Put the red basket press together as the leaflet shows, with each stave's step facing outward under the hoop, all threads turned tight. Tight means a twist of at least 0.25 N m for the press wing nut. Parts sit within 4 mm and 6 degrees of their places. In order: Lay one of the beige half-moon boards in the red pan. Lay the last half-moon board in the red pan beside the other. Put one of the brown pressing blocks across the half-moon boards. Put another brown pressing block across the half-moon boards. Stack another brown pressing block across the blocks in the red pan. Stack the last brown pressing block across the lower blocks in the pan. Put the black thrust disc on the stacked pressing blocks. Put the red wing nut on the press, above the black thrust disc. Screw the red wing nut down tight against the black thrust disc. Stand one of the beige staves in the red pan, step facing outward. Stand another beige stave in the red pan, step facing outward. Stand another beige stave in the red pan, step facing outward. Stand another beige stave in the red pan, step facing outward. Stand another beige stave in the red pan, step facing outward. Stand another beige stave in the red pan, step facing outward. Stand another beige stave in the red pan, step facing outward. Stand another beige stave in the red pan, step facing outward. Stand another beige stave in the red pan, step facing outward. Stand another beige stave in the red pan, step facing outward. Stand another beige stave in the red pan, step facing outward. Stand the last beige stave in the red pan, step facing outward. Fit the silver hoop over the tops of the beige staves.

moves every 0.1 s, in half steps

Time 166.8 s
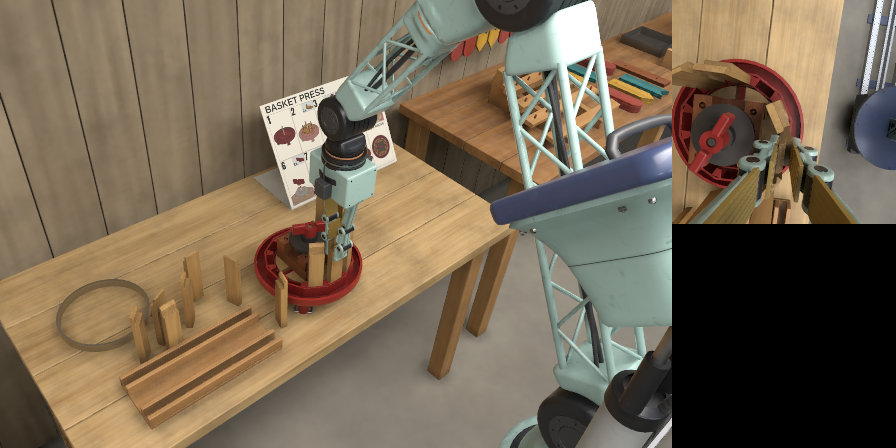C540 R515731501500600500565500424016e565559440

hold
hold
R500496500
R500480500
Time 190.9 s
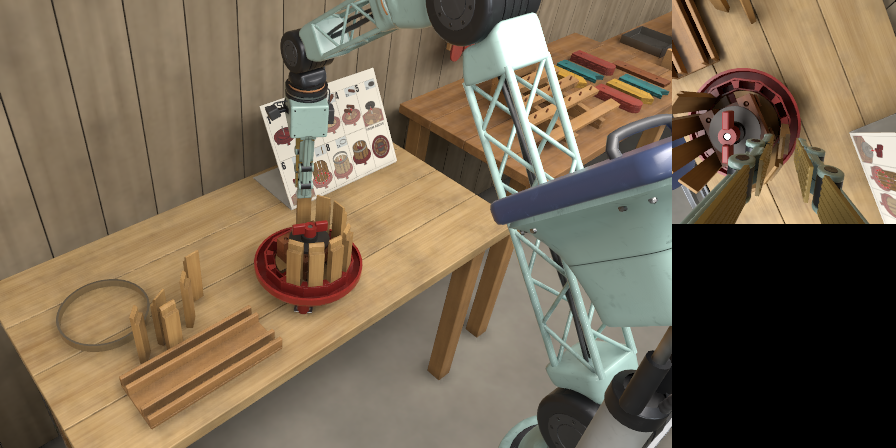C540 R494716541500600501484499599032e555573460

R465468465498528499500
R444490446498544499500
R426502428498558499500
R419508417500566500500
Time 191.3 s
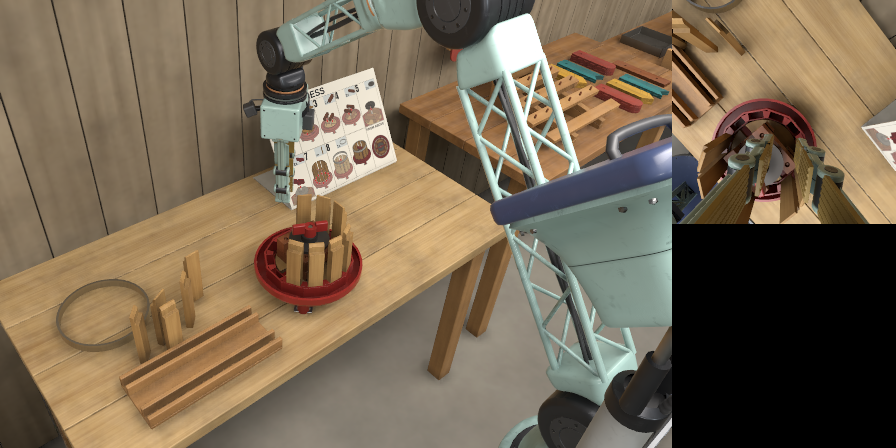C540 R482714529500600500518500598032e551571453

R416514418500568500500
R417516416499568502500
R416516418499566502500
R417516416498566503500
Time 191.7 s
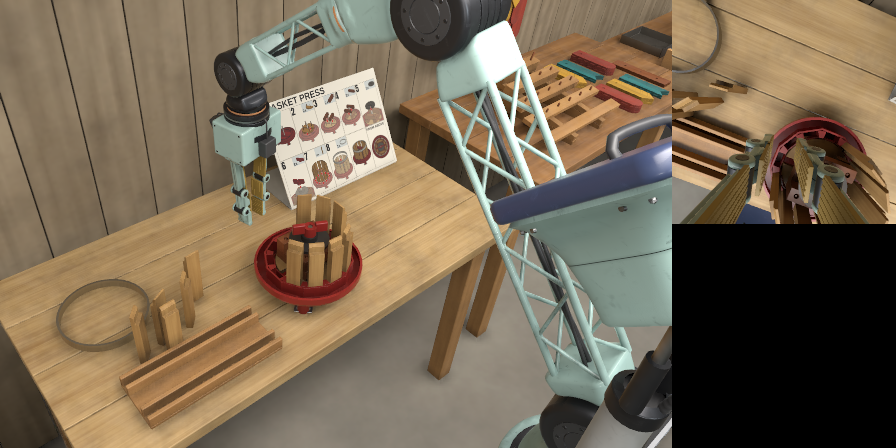C540 R467717514501600501557498582032e542572445

R415516417498568503500
R418518419498568503500
R416518418496566502500
R419518417496566502500
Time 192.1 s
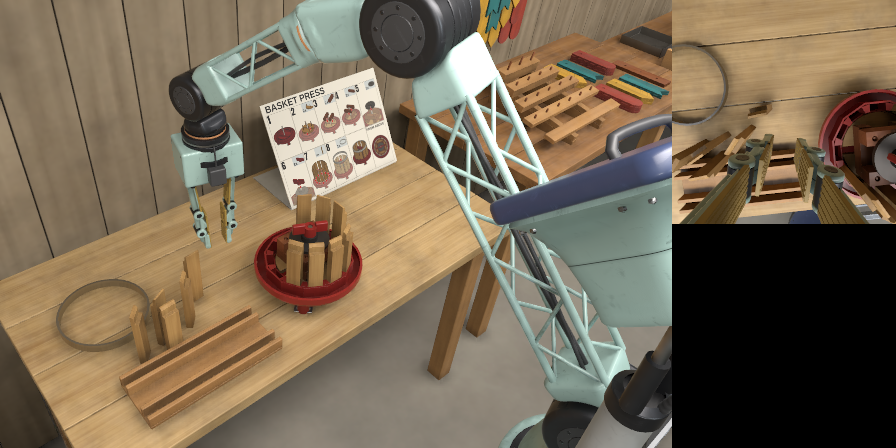C540 R447720495501600501592499540032e532575438

R423516422499564502500
R435520433499554502500
R450524451498540503500
R471524471498524503500
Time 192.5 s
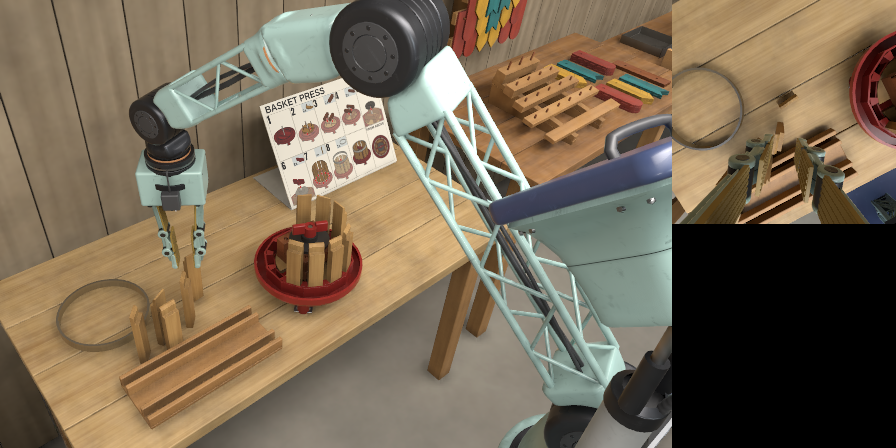C540 R435725482501600501600499505032e523579432

R486520485498512503500
R494514494498506503500
hold
hold
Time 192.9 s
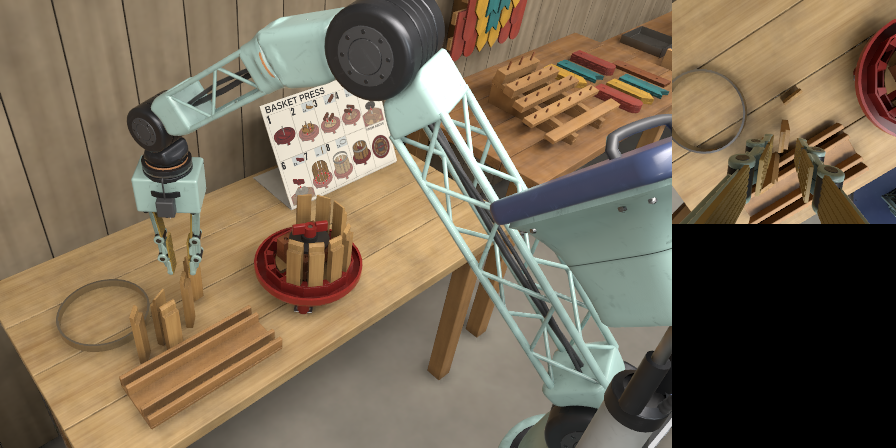C540 R434727481500600500600500501032e521580432

hold
R502520501500498500500
R502540501
R502564501
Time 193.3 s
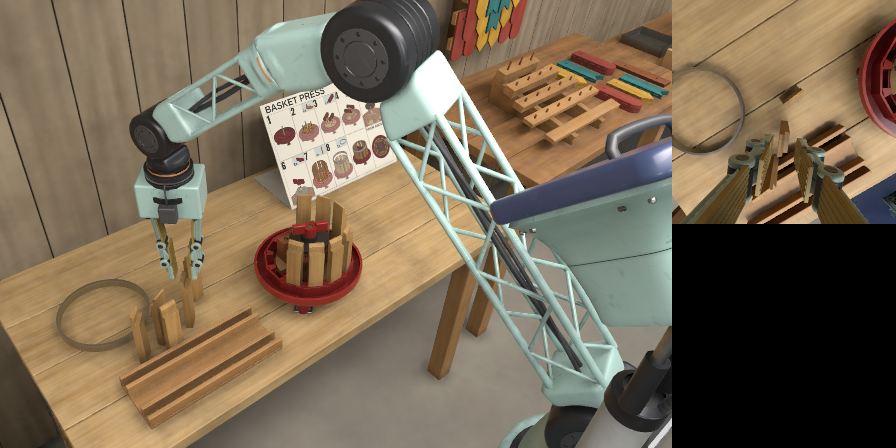C540 R434733481500600500600500502032e520581433

R500570500
R501560498
R500544500500498500500
R500516500
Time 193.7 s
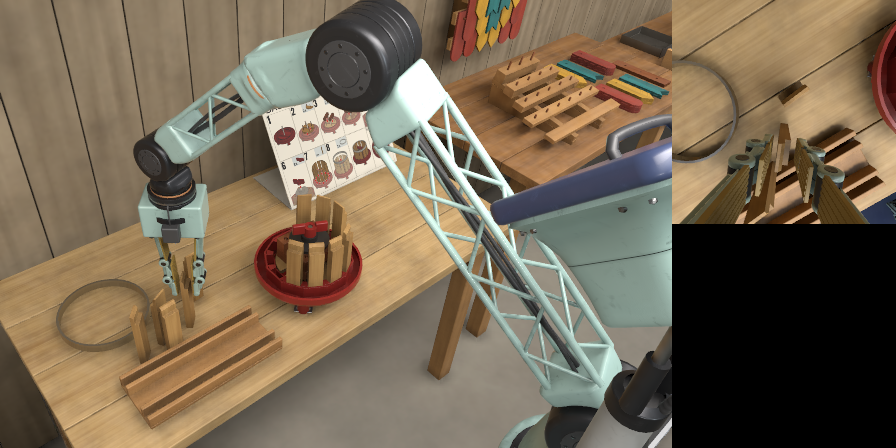C540 R434743481501600500600499503032e515586435

hold
hold
R500500500500500500468
hold
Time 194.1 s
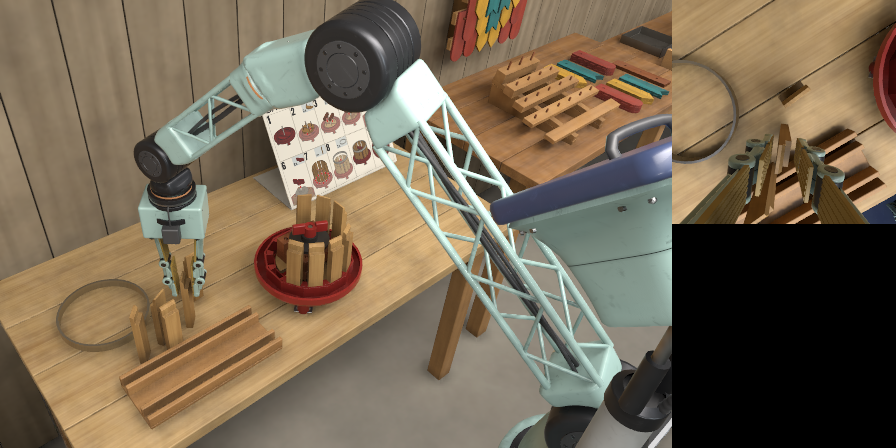C540 R434744481501600500600499503032e515586436

hold
hold
hold
hold
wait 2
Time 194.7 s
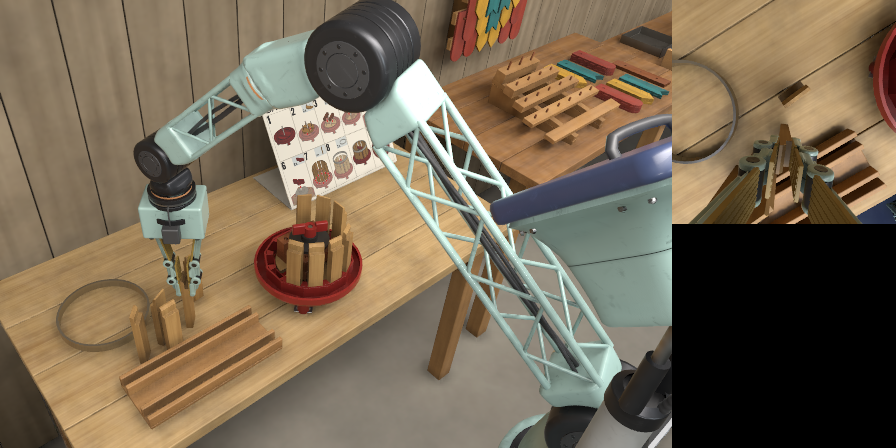C540 R434744481501600500600499503015e515586436

R500480500
R502458501
R511428504
R523412512
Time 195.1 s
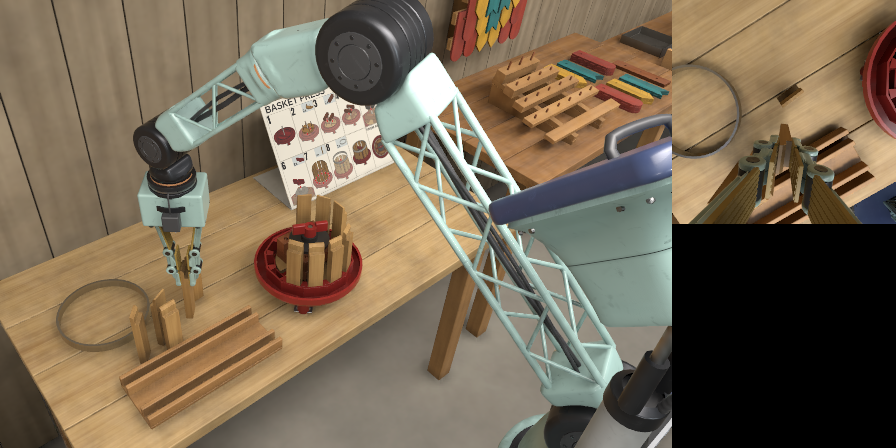C540 R435734481500600500600500503015e518583434

R549406522500498500500
R574412537500496500500
R590418544498494499500
R595418547
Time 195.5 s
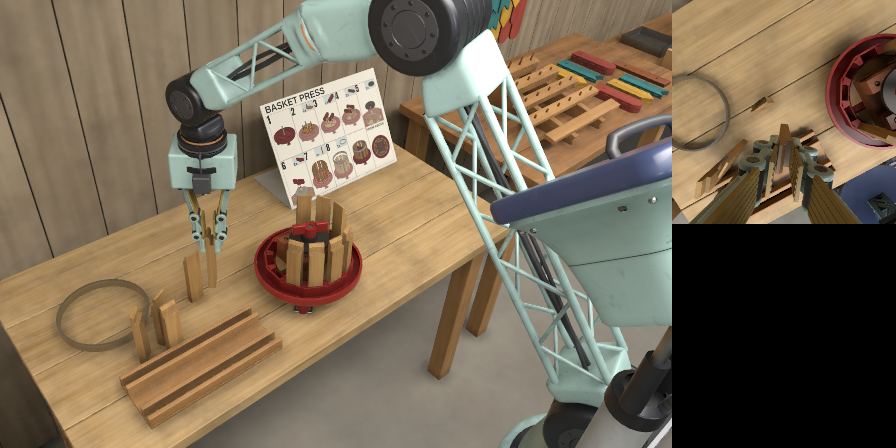C540 R451715489498600500600502506015e534571433

R595420547499496497500
R595420547500496496500
R596420546500494496500
R595420547500494496500
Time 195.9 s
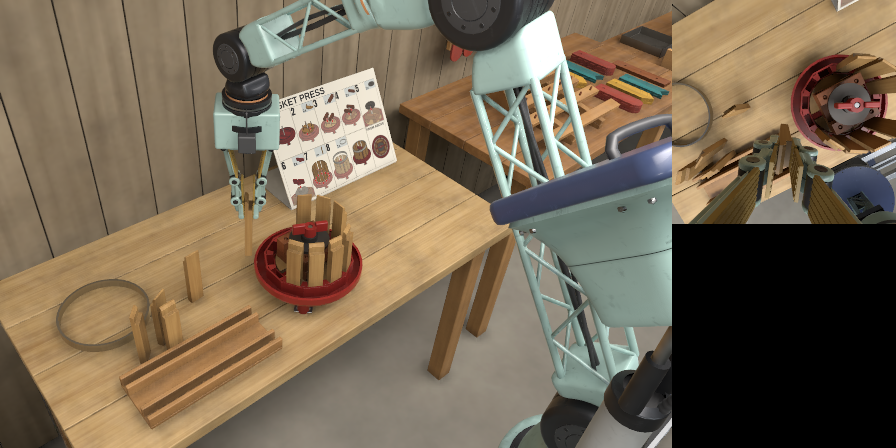C540 R470699498498600500599502510015e551562431

R597428548500494496500
R600438550
R608462553500496496500
R616482555500494496500
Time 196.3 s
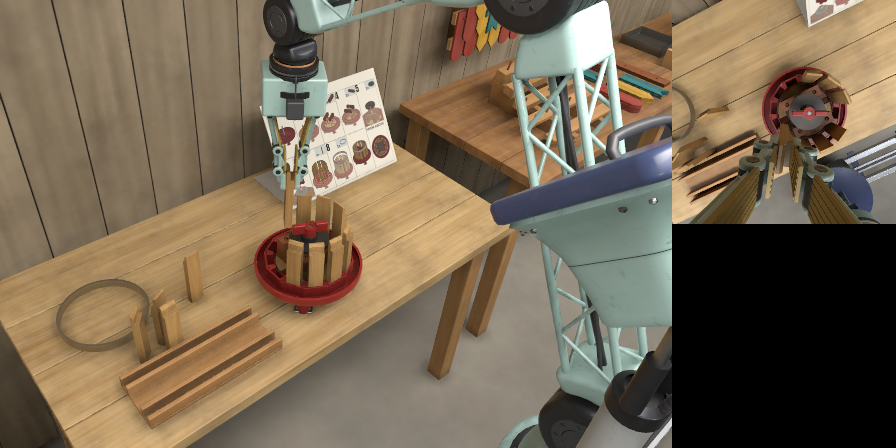C540 R491688508498600500599502513015e565556430

R620498560500494496500
R618500559500494496500
R610506554500494496500
R593510546503494495500
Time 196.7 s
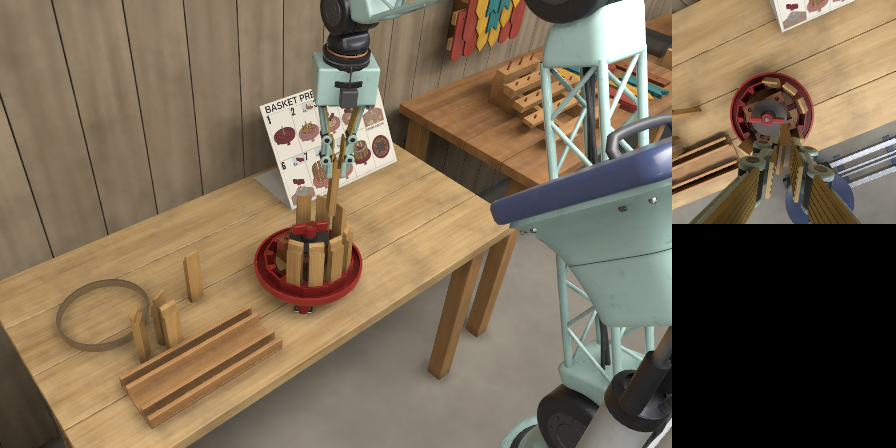C540 R514688520498600499598502518015e577553433

R568528534
R543552521
R521588512
R507614504
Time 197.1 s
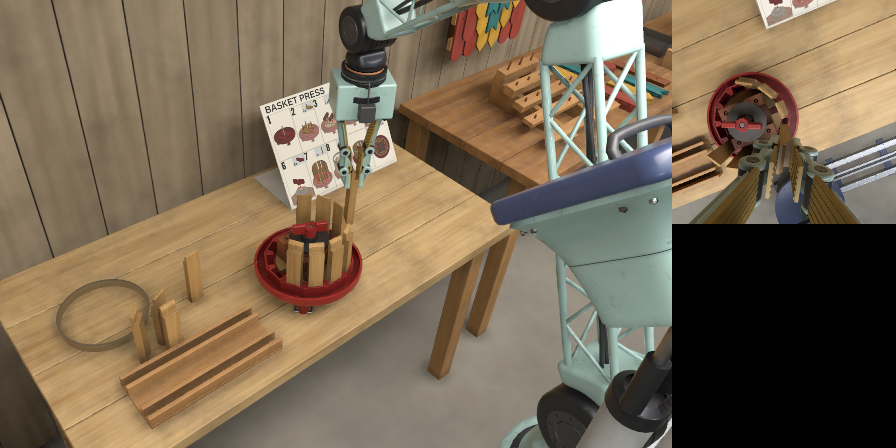C540 R522701524500600500598500519015e578555438

R500616500
R500600500
R500570500
R500544500
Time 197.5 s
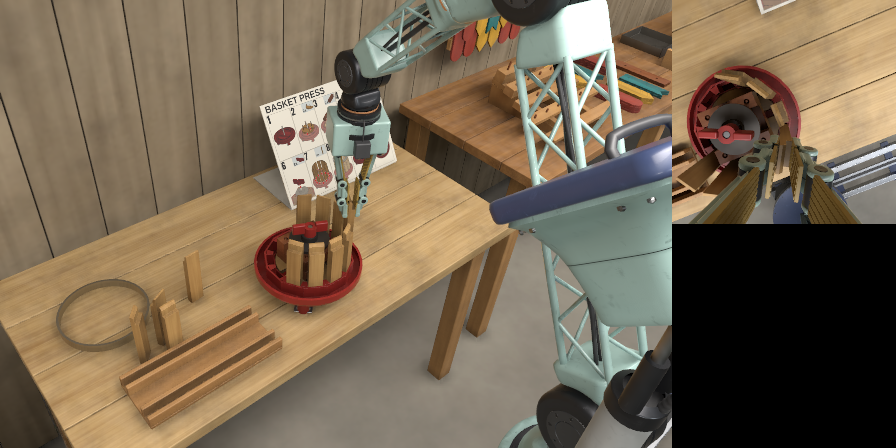C540 R522719524500600500598500519015e572560446

R501518498
hold
hold
hold
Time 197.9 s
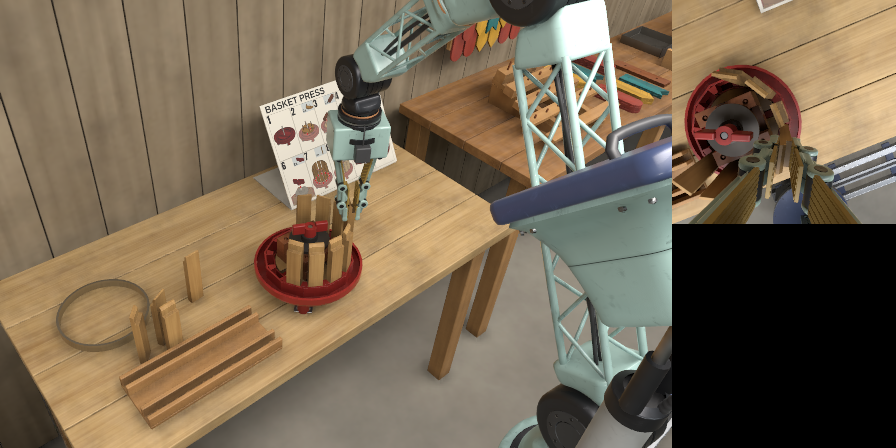C540 R522721524500600500598500519015e571561447

R500508500
R501516498500498500500
R501524498
R502524501
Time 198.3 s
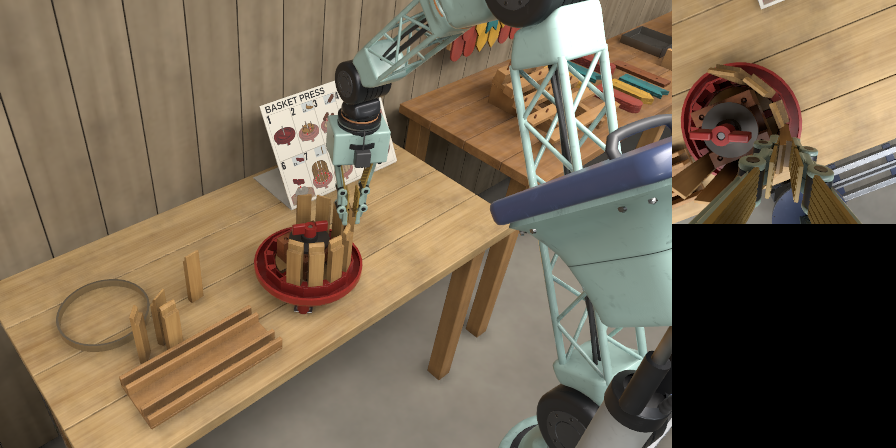C540 R523724523500600500598500520015e571561448

R502528501
R500530500
R500528500
R500522500
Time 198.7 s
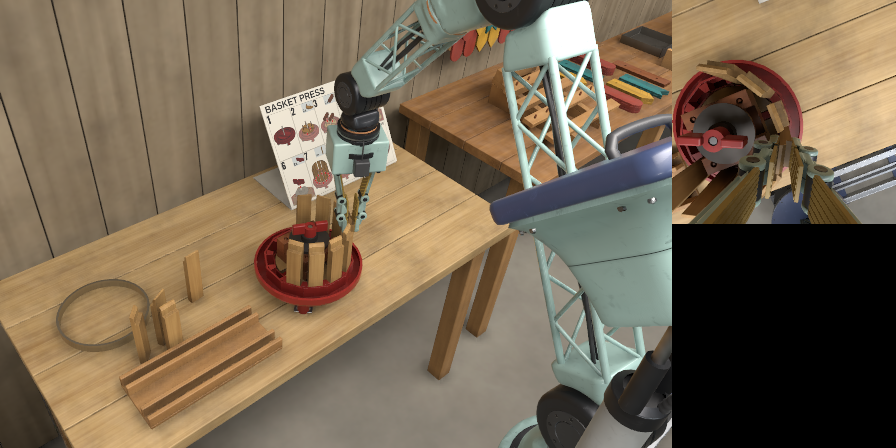C540 R523730523500600500598500519015e569563451

R500512500
hold
R500500500
hold
R500500500500500500517
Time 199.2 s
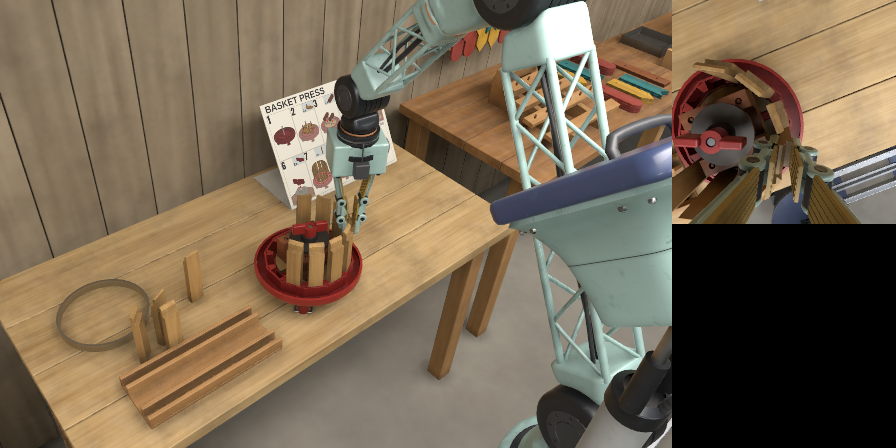C540 R523731524500600500598500519015e568564452

hold
hold
hold
R500498500
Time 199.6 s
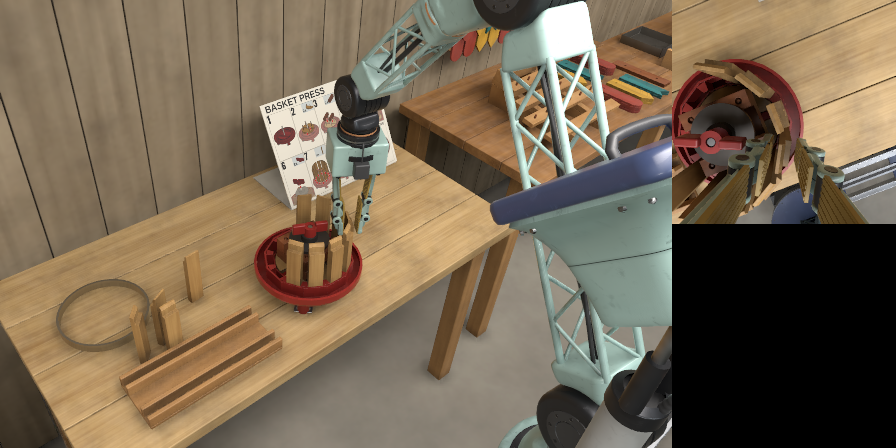C540 R523731524500600500598500519032e568564452

R500480500
R500458500
R498430496
R492418493
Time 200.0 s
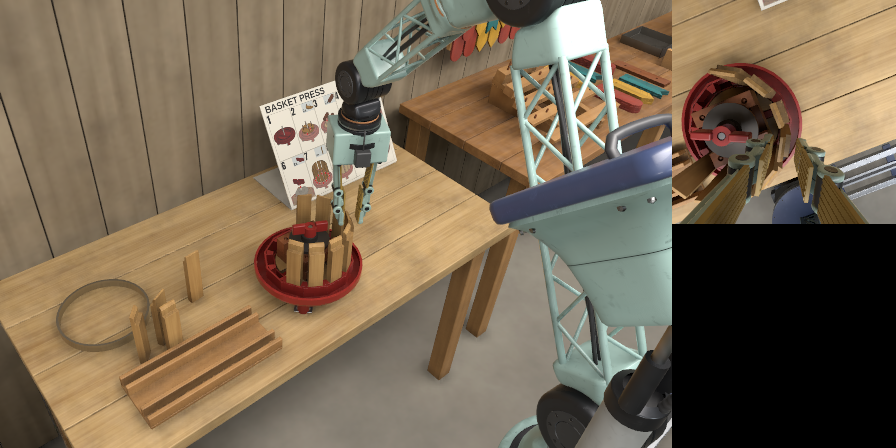C540 R522721523500600501598500519032e571561448

R475432483498502499500
R452458471498502499493
R422484451498504499500
R401494436498506499500
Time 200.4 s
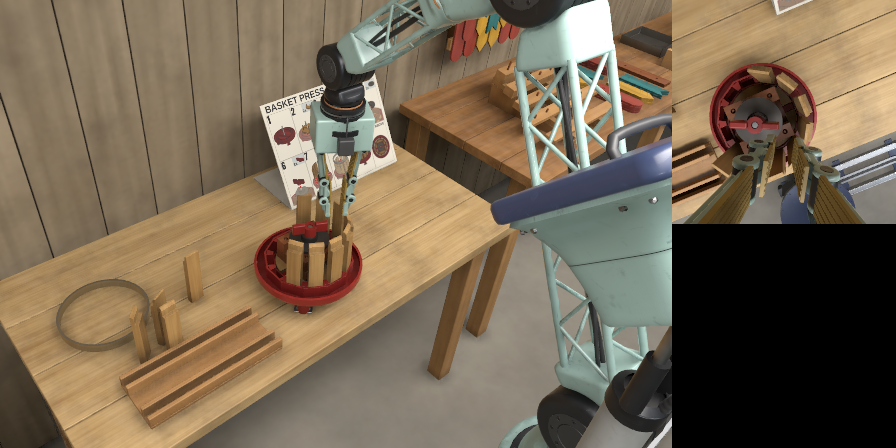C540 R511713516500600501599500517025e570558441

R390500427500506500500
R386502425499506502500
R386500425
R385504427498506503500
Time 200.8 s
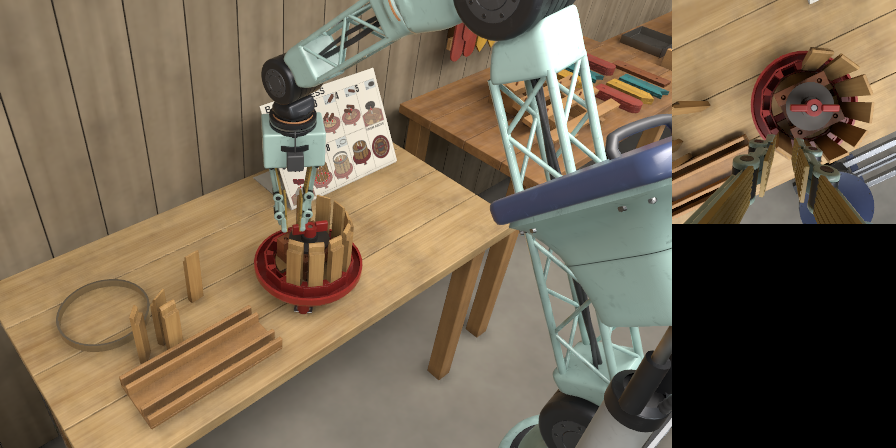C540 R490713503501600501599498514025e558560435

R388508426496506502500
R388510426498506503500
R387516428497506505500
R388518426497506505500
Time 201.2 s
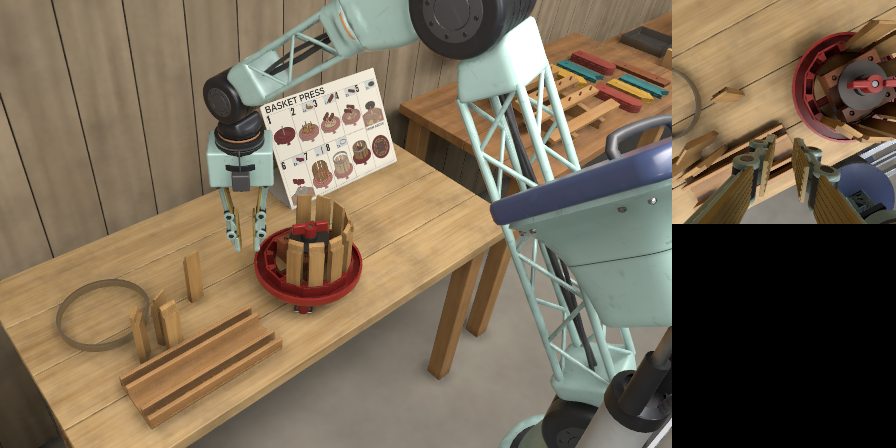C540 R464715485502600501600498508025e545564430

R387518428498506503500
R388520426498504503500
R388520426498504503500
R389520429497506505500
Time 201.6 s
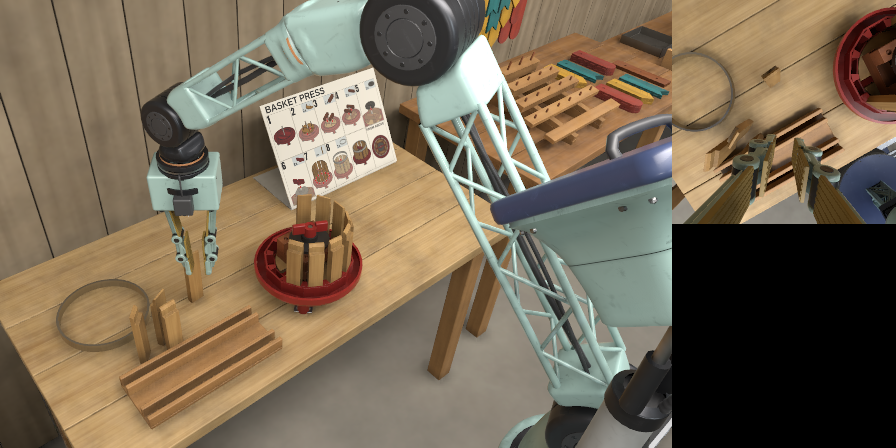C540 R441719470502600501600498505025e531570425

R387520428497506505500
R390518430500506504500
R399522435500504504500
R416526445500504504500
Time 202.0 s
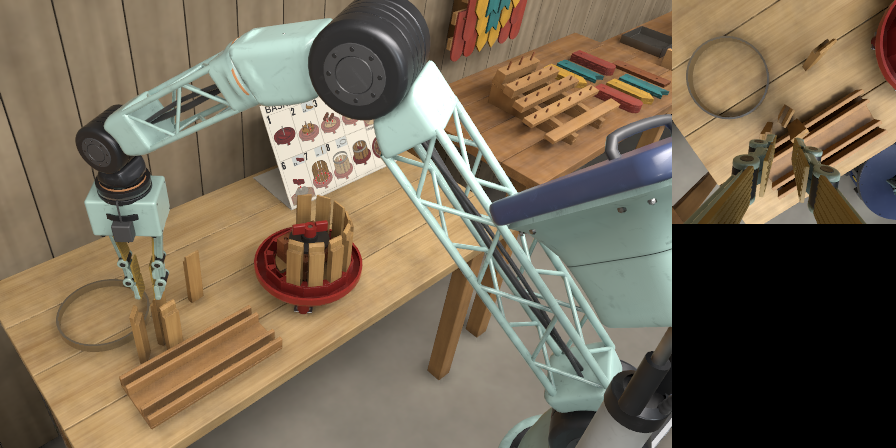C540 R420723456502600501600498501025e516579419

R444528464
R469526482497502505500
R489516496
R497508501
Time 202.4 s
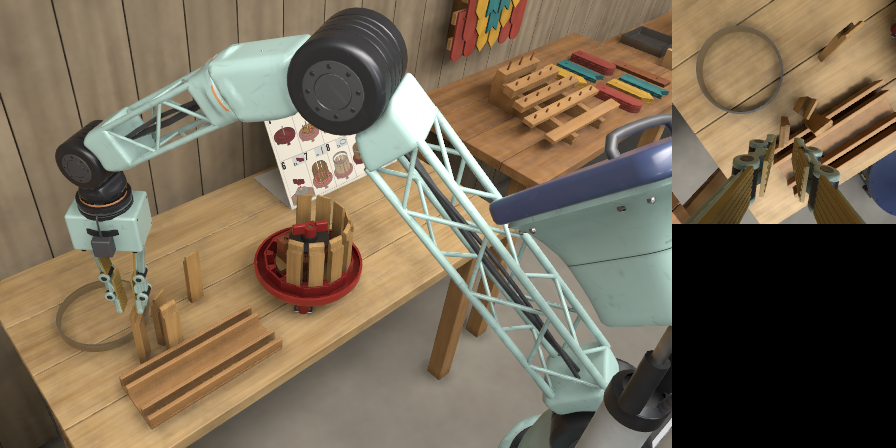C540 R414727453501600500600499499025e510584418

hold
hold
R500516507500498500500
R500536512500496500500
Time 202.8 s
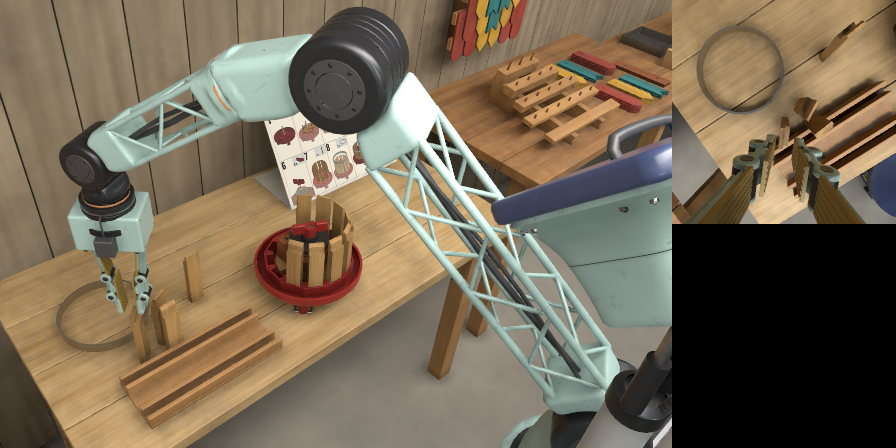C540 R414729453500600500600500500025e510584418

R500560512
R501566505
R501556503
R500538500
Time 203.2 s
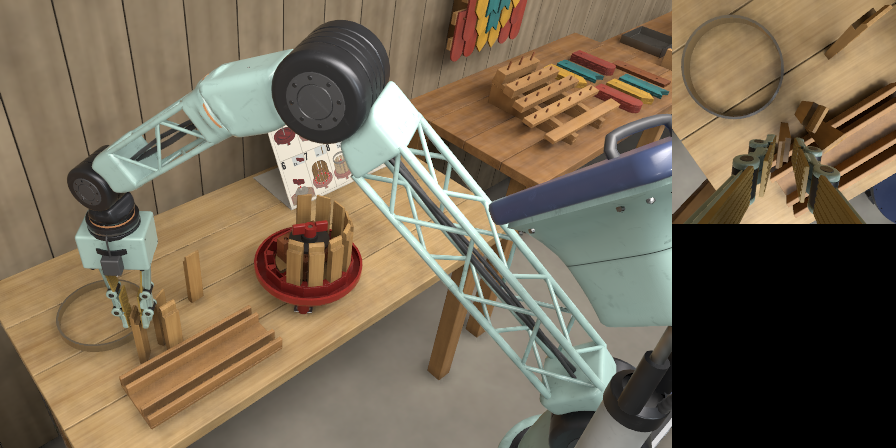C540 R414741455501600500600499501025e505589421

R500514500
hold
hold
R501500498500498500475
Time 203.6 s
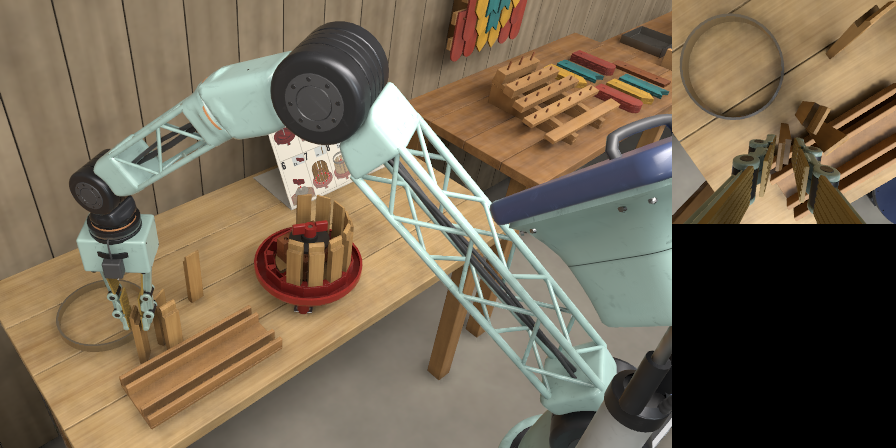C540 R414742455500600500600500501025e505590421

hold
R500500500500500500500
hold
hold
hold
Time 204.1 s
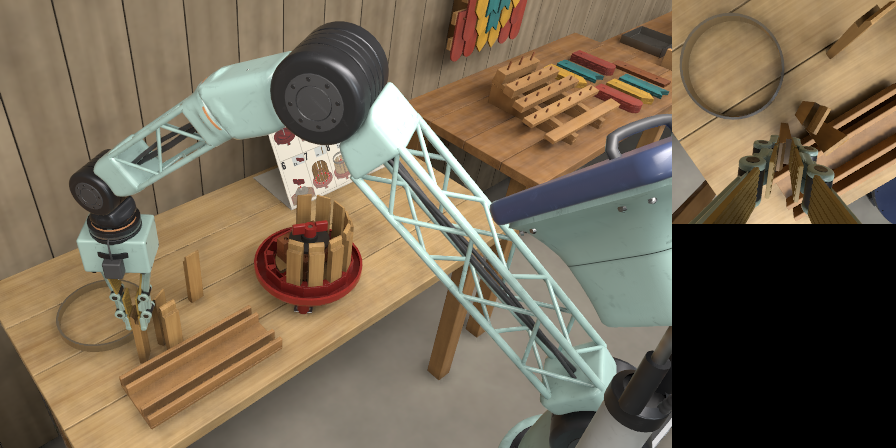C540 R414742455500600500600500502015e505590421

R500480500
R500456500
R502418501500498500500
R502392504500496500500
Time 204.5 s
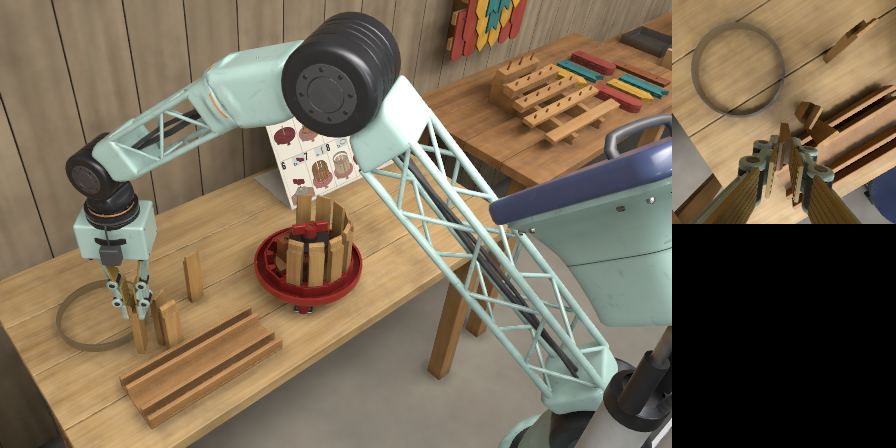C540 R414731455500600500600500503015e508586420

R508372507500492500500
R512370512500488500500
R517380519499480497500
R521392527499472497500
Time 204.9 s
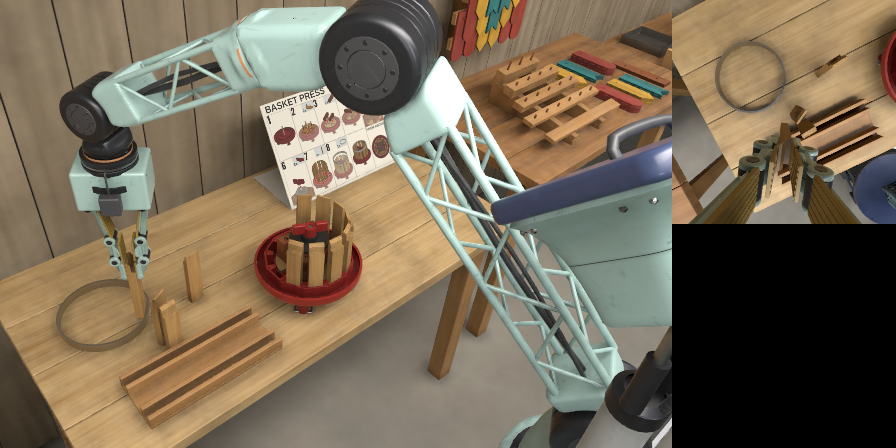C540 R417705458499600500599501514015e519576418

R533424543499456497500
R548454556499440497500
R554482565498430499500
R558496567501430498500
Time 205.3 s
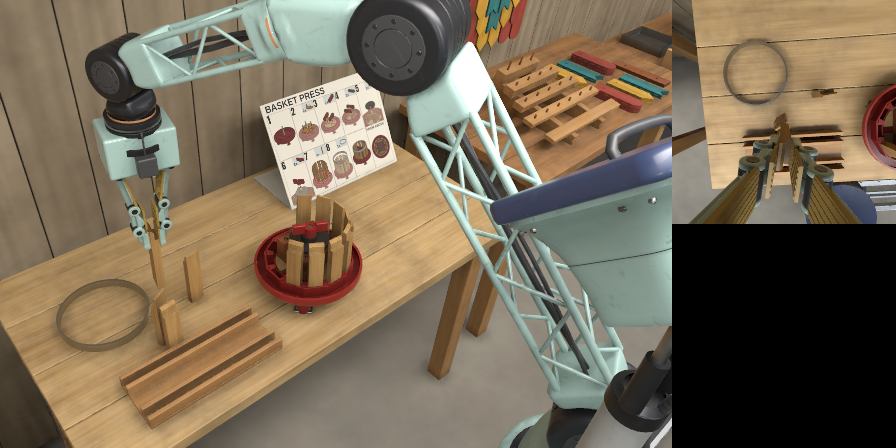C540 R427696469499600499584501554015e527572421

R558502567503428499500
R559502565503428499500
R558504567501428498500
R559506565502428497500
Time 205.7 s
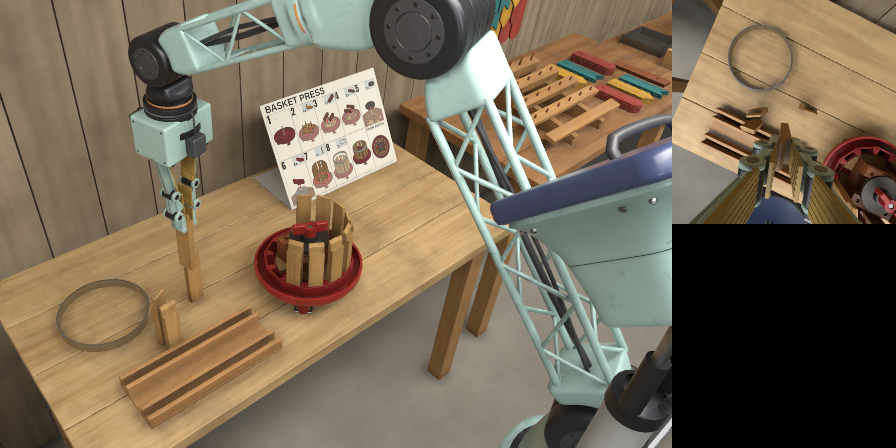C540 R439697483499600499546501589015e534569427

R558506567502426497500
R559504565503426499500
R558506567503426499500
R557504564503428499500
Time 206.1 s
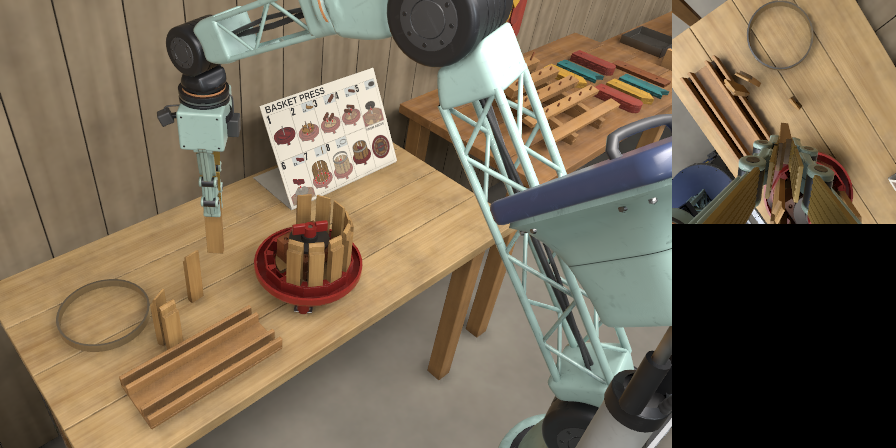C540 R451698496499600499494501600015e539568433

R556504566503428499500
R559506565501428498500
R559508565501428498500
R558508567503426499500
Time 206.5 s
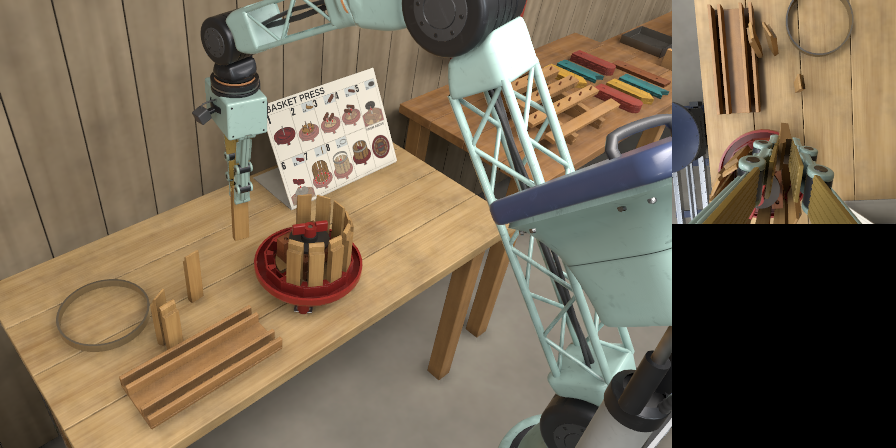C540 R463700510499600499445501583015e545568439

R558508567503426499500
R559508565503428499500
R553520560504434498500
R543536549504444498500
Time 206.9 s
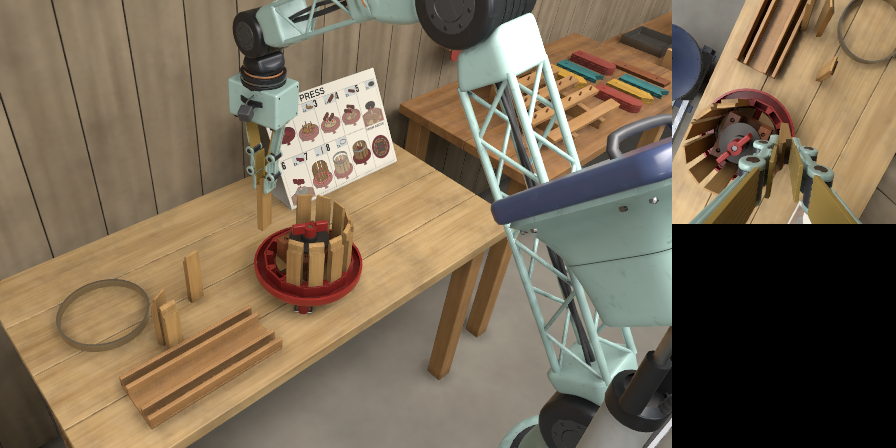C540 R474703523499600499412500547015e550569446

R528560535503460499500
R517578519501478498500
R508574510503490499500
R502552504
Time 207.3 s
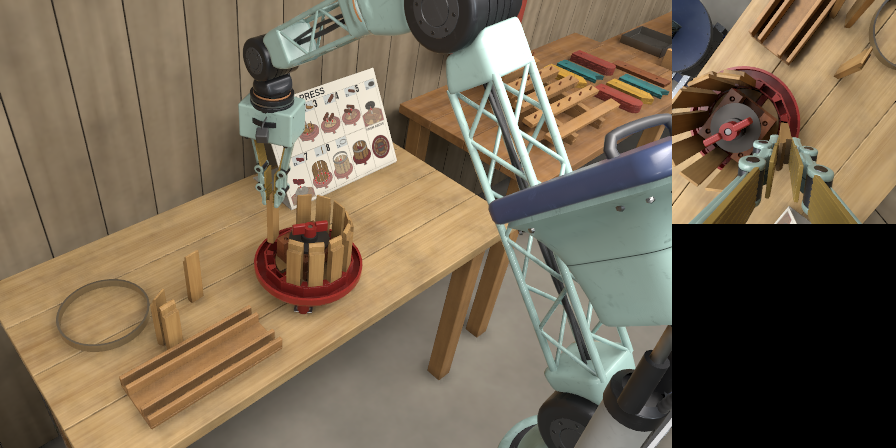C540 R478716527500600499406500533015e548573452

R501524498
hold
hold
R500498500
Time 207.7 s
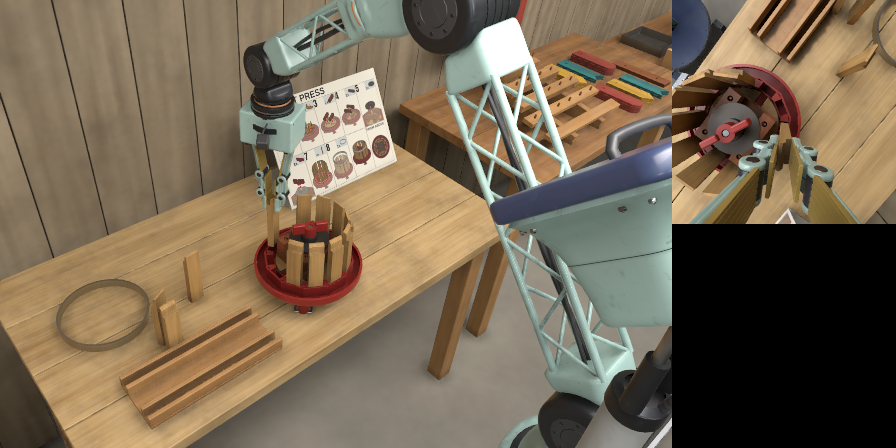C540 R478719527500600500405500533015e547573453

hold
R500506500
R500514500
R500522500
R500524500
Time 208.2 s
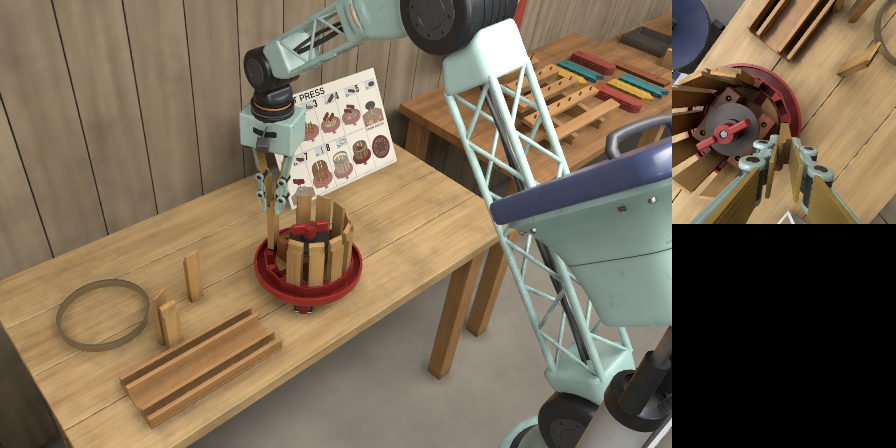C540 R478722527500600500406500533015e546574454

R500526500
R500530500
R500530500
R500526500
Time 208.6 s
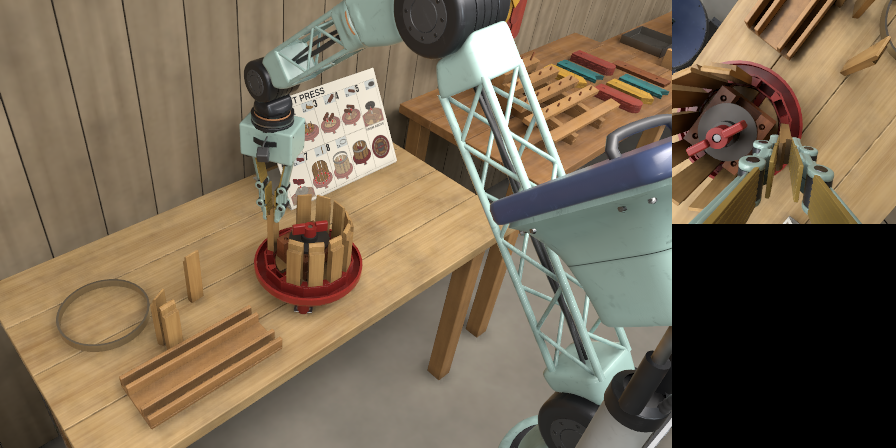C540 R478728527500600500406500533015e544576456

R500516500
hold
R500502500
hold
R500502500500500500517
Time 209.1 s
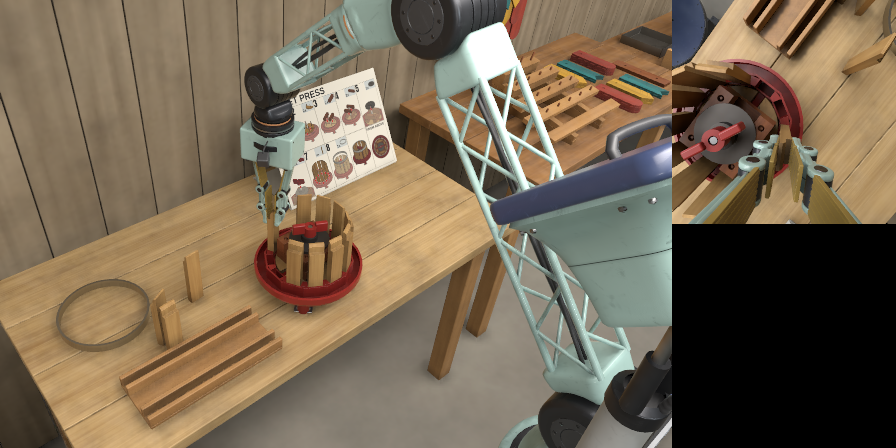C540 R478730527500600500406500533015e544577456

hold
hold
hold
hold
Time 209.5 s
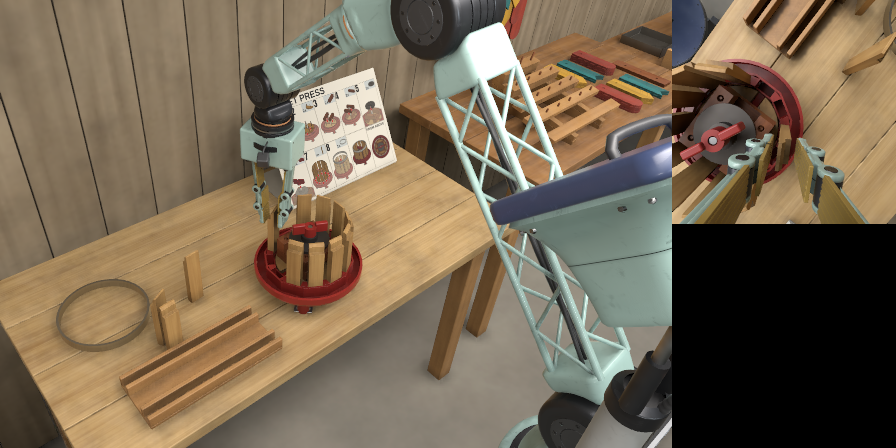C540 R478730527500600500406500533032e544577456

R500488500
R500472500
R498448499
R495428497
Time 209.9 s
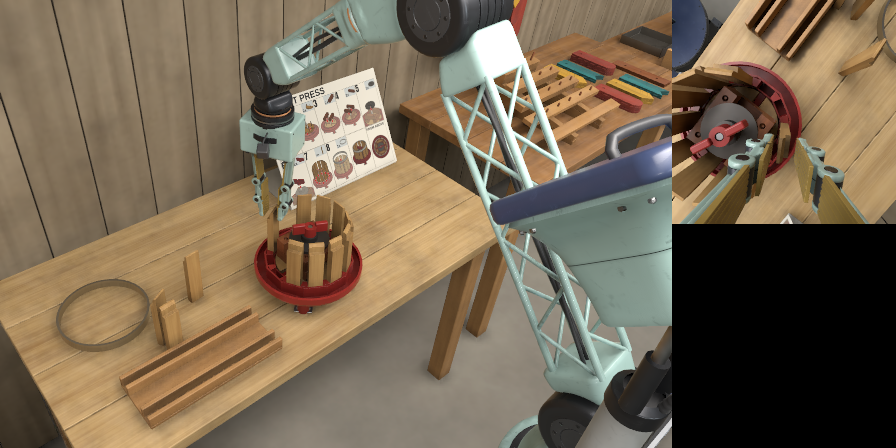C540 R477723527500600500406499533032e545575454

R485430491498504499500
R470446480498508499500
R445480467498514499500
R422500451500522500500
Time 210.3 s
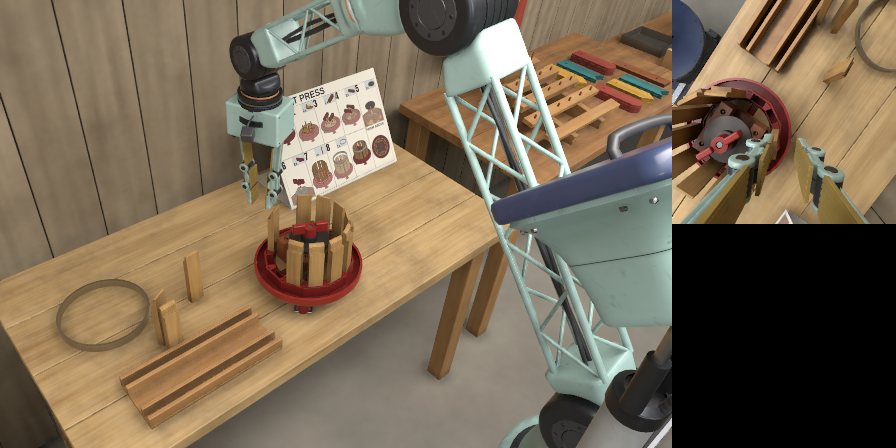C540 R470713522500600500408500540032e545573450

R403516440500528500500
R399526435500528500500
R396530436500528500500
R398532437499528502500
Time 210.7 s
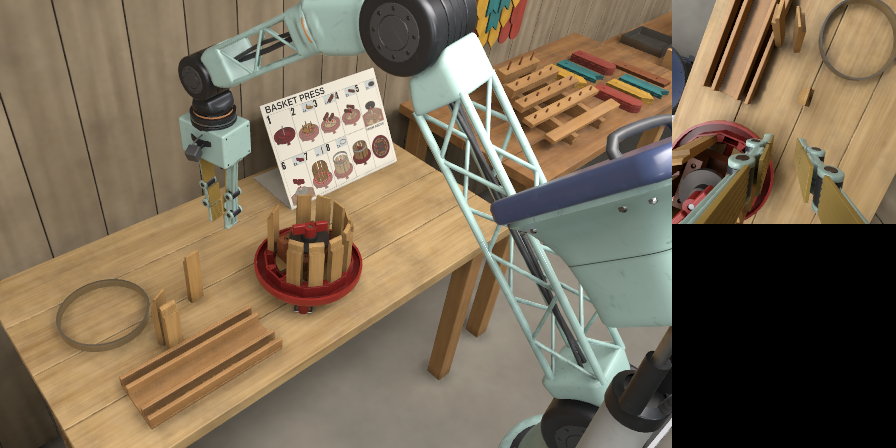C540 R448718509501600501419501558032e532578445

R407532445499526502500
R425532453498520503500
R447532468500514504500
R471530483500508504500
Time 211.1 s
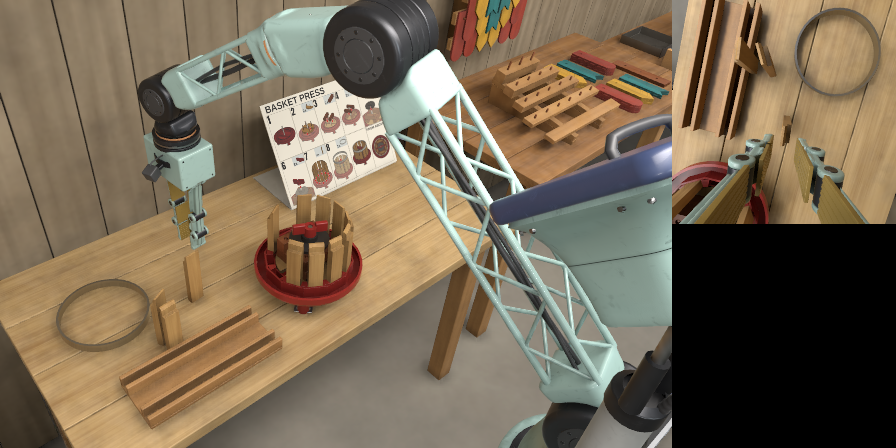C540 R434725500501600501427501569032e521585442

R488518493
R497508498
hold
hold
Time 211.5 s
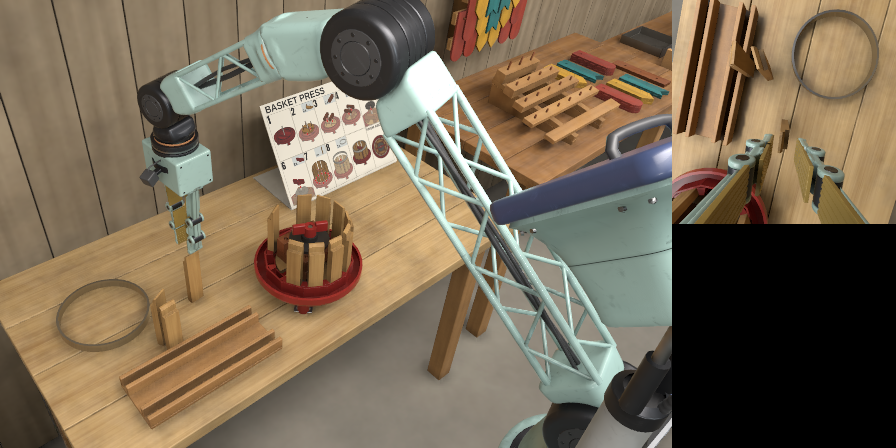C540 R433727499500600500428500569032e520586442

R502504501
R502520501
R500540500500498500500
R500562500
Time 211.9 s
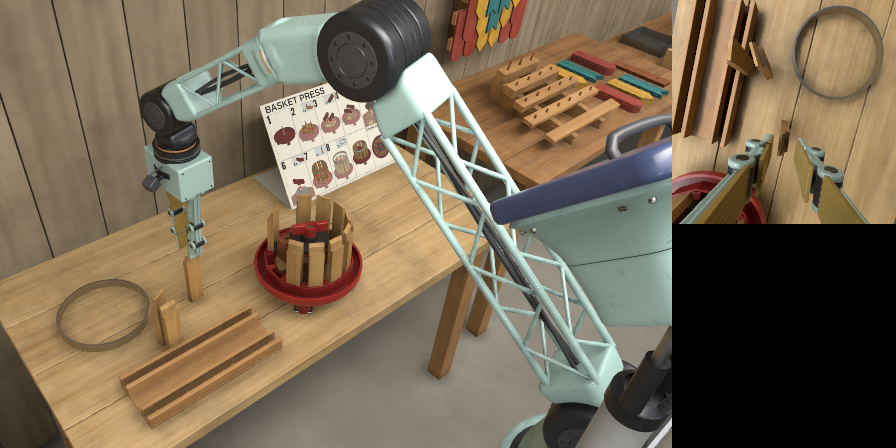C540 R433732500500600500427500568032e519587443

R500572500
R500562500
R500542500
R500518500
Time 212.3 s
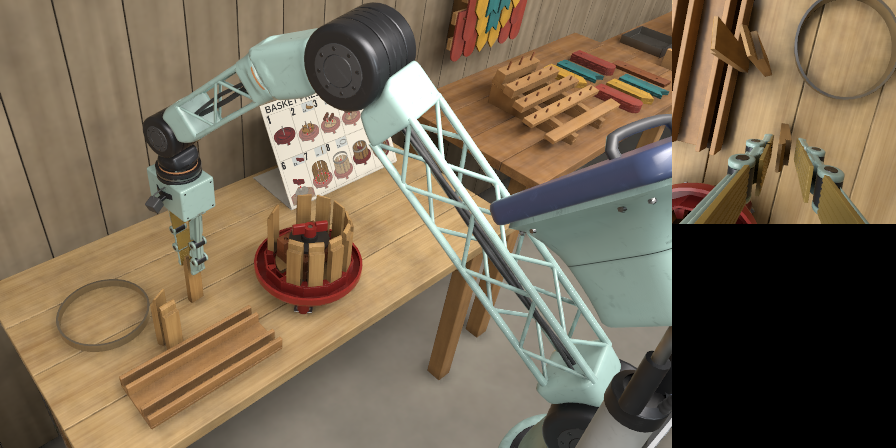C540 R433744500500600500427500568032e515592446

R500506500
hold
R500500500500500500468
hold
